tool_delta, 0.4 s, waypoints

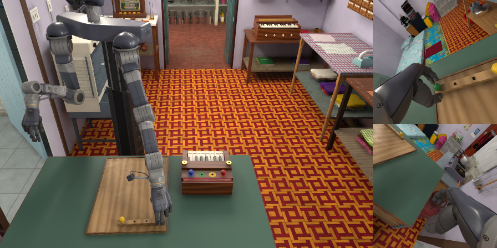R -738 892 1211, 0 100 0, 11 0 -99, 64, tips 15 7 125, 24 86 125, 6 86 125, -10 40 66, -22 39 59. L -117 1014 803, -1 100 1, -27 -1 96, 32, tips 15 -23 124, 23 -70 125, 6 -70 125, -10 -40 66, -21 -39 59. Base. Camera 1890, 0 56 83, 100 0 0

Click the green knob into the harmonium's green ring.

R500500500500500500501t500500500i500500500m500500500r500500500l500500500 L501500500500500500491t500495500i500504500m500505500r500500500l500500500 B500500500
